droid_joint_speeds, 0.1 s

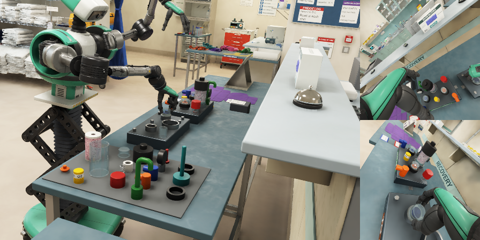R joints 95 36 -98 109 70 -47 29, 465 31 93, 0 2 -100, 62 79 2, 39, tips 15 19 124, 24 73 125, 6 74 125, -10 43 56, -22 42 51. L joints 117 60 -59 107 87 -109 44, 426 252 447, 0 0 -100, -100 0 0, 96, tips 15 12 123, 21 -106 124, 4 -106 125, -13 -107 122, -28 -104 102. Torso joints 273. Base. Camera 818 -1459 575, -18 93 -33, 97 21 8

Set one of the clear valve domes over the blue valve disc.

[0.01, -0.02, 0.01, -0.02, 0.02, -0.02, 0.00, 0.51, 0.000, -0.050, -0.001, 0.000, 0.033, 0.000, 0.000, 0.033, 0.000, 0.001, -0.013, 0.012, -0.004, -0.010, 0.010, 0.00, 0.00, 0.00, 0.00, 0.00, 0.00, 0.00, 0.00, 0.000, 0.000, 0.000, 0.000, 0.000, 0.000, 0.000, 0.000, 0.000, 0.000, 0.000, 0.000, 0.000, 0.000, 0.000, 0.000, 0.000, 0.000, 0.00]
